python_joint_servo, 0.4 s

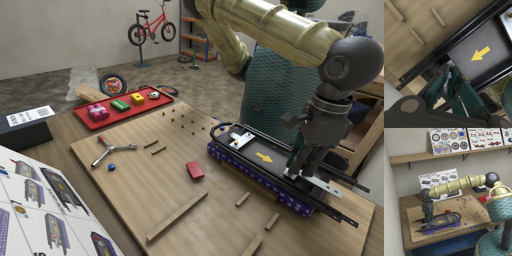R joints 128 -6 77 86 -50 -78 -47, 563 342 97, 0 1 -100, -77 -64 0, 9. Torso joints 403. Camera 978 428 415, -55 -62 -56, -77 64 5
arm.servo_j([2.237, -0.111, 1.338, 1.494, -0.867, -1.361, -0.818])
arm.gripper.move(0.009)
torso.move(0.403)

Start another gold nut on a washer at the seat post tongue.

arm.servo_j([2.259, -0.123, 1.305, 1.490, -0.835, -1.334, -0.682])
arm.gripper.move(0.007)
